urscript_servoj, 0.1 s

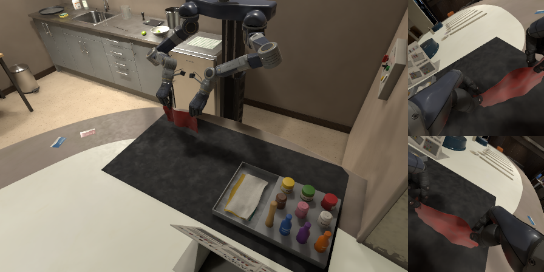R joints 46 53 -86 106 29 -72 59, 506 -94 150, 1 19 -98, 100 1 1, 0, tips 15 38 125, 16 52 126, 7 45 63, -10 43 56, -22 42 51. L joints 33 93 -115 104 43 -50 99, 507 68 151, 1 -19 -98, -100 1 -1, 0, tips 18 -40 123, 20 -53 125, 7 -45 63, -10 -43 56, -22 -42 51. Torso joints 790. Base. Camera 1405 709 989, -62 -40 -67, -51 86 -4
servoj([0.7992, 0.9230, -1.4993, 1.8422, 0.5146, -1.2619, 1.0212]) # right
rq_move(255) # right
set_thumb([0.015, 0.038, 0.125]) # right
set_index([0.016, 0.052, 0.126]) # right
set_middle([0.007, 0.045, 0.063]) # right
set_ring([-0.010, 0.043, 0.056]) # right
set_little([-0.022, 0.042, 0.051]) # right
servoj([0.5716, 1.6148, -2.0151, 1.8157, 0.7443, -0.8765, 1.7274]) # left
rq_move(255) # left
set_thumb([0.018, -0.040, 0.123]) # left
set_index([0.020, -0.053, 0.125]) # left
set_middle([0.007, -0.045, 0.063]) # left
set_ring([-0.010, -0.043, 0.056]) # left
set_little([-0.022, -0.042, 0.051]) # left
set_torso([0.790])
set_base([0.000, 0.000, 0.0000])

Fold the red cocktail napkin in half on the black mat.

servoj([0.7979, 0.9229, -1.4989, 1.8384, 0.5137, -1.2586, 1.0204]) # right
set_thumb([0.017, 0.060, 0.116]) # right
set_index([0.020, 0.032, 0.117]) # right
set_ring([-0.011, 0.042, 0.056]) # right
servoj([0.5681, 1.6160, -2.0171, 1.8126, 0.7441, -0.8749, 1.7297]) # left
set_thumb([0.017, -0.055, 0.117]) # left
set_index([0.020, -0.038, 0.118]) # left
set_middle([0.007, -0.044, 0.063]) # left
set_ring([-0.010, -0.043, 0.055]) # left
set_little([-0.021, -0.041, 0.051]) # left
set_torso([0.792])
set_base([0.000, 0.000, -0.0001])
